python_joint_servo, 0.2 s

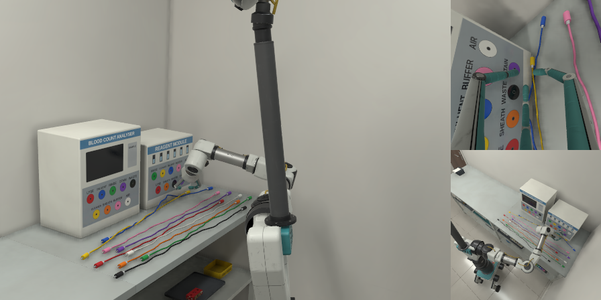R joints 82 98 -61 93 -135 74 64, 508 -823 971, 33 -74 -59, -24 54 -81, 38, tips 0 -25 199, 22 13 200, -22 13 200. Torso joints 221. Base. Camera -3 1280 1660, 15 -96 -23, -98 -17 6
arm.servo_j([1.424, 1.705, -1.069, 1.617, -2.360, 1.299, 1.114])
arm.gripper.move(0.038)
arm.move_thumb(0.000, -0.025, 0.199)
arm.move_index(0.022, 0.013, 0.200)
arm.move_middle(-0.022, 0.013, 0.200)
torso.move(0.221)
base.move(0.000, 0.000, 0.000)

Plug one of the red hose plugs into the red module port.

arm.servo_j([1.420, 1.697, -1.072, 1.607, -2.365, 1.289, 1.116])
arm.move_thumb(0.000, -0.025, 0.200)
arm.move_index(0.022, 0.012, 0.200)
arm.move_middle(-0.022, 0.012, 0.200)
